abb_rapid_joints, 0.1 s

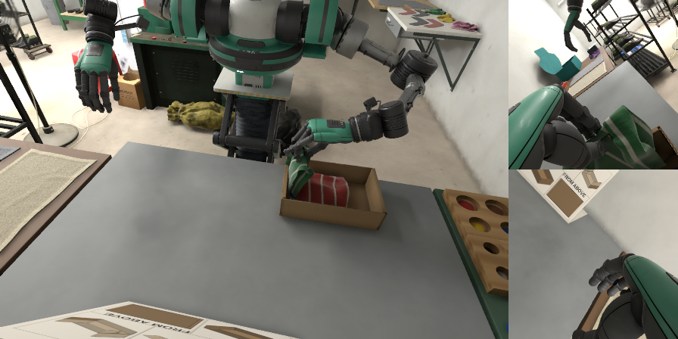R joints 34 109 -22 134 84 -43 32, 441 -294 1012, 10 2 -99, 97 23 11, 61, tips 15 9 124, 21 84 125, 4 84 125, -12 85 121, -28 87 109. L joints 48 70 -44 102 135 -67 -77, 440 194 937, 1 -44 -90, -1 90 -44, 4, tips 15 -34 125, 21 -52 126, 4 -52 126, -12 -47 122, -28 -90 109. Torso joints 228. Base. Camera 1024 159 1357, -76 -10 -65, -17 98 5
T_ROB_R: MoveAbsJ [33.5,109.1,-21.5,133.7,84.5,-42.7,31.9], vmax, fine, tool0;
T_ROB_R: g_MoveTo 60.5;
T_ROB_R: Set_thumb [15.0,8.8,124.1];
T_ROB_R: Set_index [21.4,84.4,125.4];
T_ROB_R: Set_middle [4.1,84.3,125.4];
T_ROB_R: Set_ring [-12.3,84.8,121.5];
T_ROB_R: Set_little [-27.8,87.1,109.1];
T_ROB_L: MoveAbsJ [48.1,70.2,-43.8,102.2,135.0,-67.3,-76.7], vmax, fine, tool0;
T_ROB_L: g_MoveTo 3.6;
T_ROB_L: Set_thumb [14.9,-33.6,125.2];
T_ROB_L: Set_index [20.7,-52.3,126.2];
T_ROB_L: Set_middle [4.3,-52.1,126.1];
T_ROB_L: Set_ring [-12.5,-47.0,122.1];
T_ROB_L: Set_little [-27.6,-90.3,108.8];
Set_torso [228.4];
Set_base [0.0,0.0,0.0];

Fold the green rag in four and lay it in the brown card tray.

T_ROB_R: Set_thumb [15.1,8.9,124.1];
T_ROB_R: Set_middle [4.1,84.4,125.4];
T_ROB_R: Set_ring [-12.3,84.9,121.4];
T_ROB_R: Set_little [-27.6,86.5,109.0];
T_ROB_L: MoveAbsJ [47.0,71.2,-43.1,100.4,136.3,-68.9,-79.1], vmax, fine, tool0;
T_ROB_L: g_MoveTo 0.0;
T_ROB_L: Set_thumb [16.6,-51.5,119.4];
T_ROB_L: Set_index [19.8,-40.9,121.8];
T_ROB_L: Set_middle [4.2,-47.3,123.9];
T_ROB_L: Set_ring [-12.5,-47.5,121.8];
T_ROB_L: Set_little [-27.3,-90.5,108.9];
